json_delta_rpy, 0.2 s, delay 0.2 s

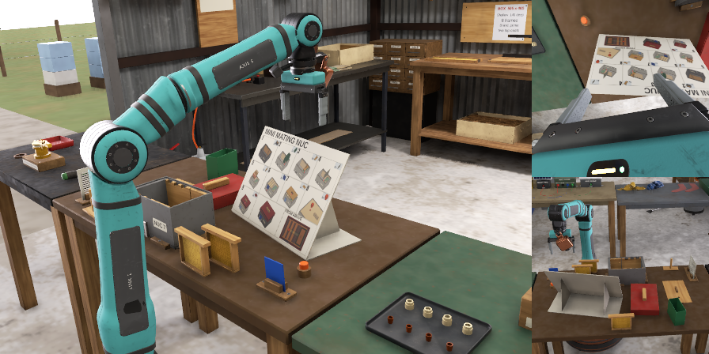R 580 -137 358, 0 0 -100, 0 100 0, 110. Base. Camera -462 -976 673, 68 65 -34, 67 -74 -6

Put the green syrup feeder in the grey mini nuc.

{"arm": {"position": {"x": -0.2, "y": 0.5, "z": 0.2}}, "base": {"forward": -5.2, "left": 52.8, "turn_left": 0.0}}
